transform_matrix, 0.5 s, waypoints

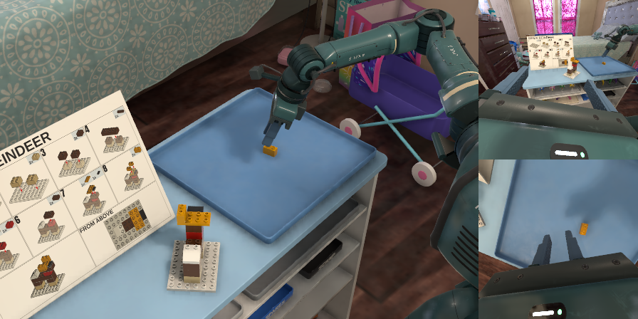R 416 -435 111, 32 -3 -95, -11 -99 -1, 28. L 361 292 266, 63 -78 -7, -77 -59 -24, 110. Base. Camera 482 741 1039, 0 -76 -65, -100 -1 2
right matrix: 0.940 -0.113 0.322 0.416 -0.111 -0.993 -0.025 -0.435 0.323 -0.012 -0.946 0.111; gripper: 0.028
left matrix: -0.148 -0.766 0.625 0.361 -0.206 -0.594 -0.777 0.292 0.967 -0.244 -0.070 0.266; gripper: 0.110
base: 0.000 0.000 0.000

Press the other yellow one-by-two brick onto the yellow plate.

right matrix: 0.837 -0.462 0.293 0.389 -0.440 -0.887 -0.141 -0.485 0.325 -0.010 -0.946 0.082
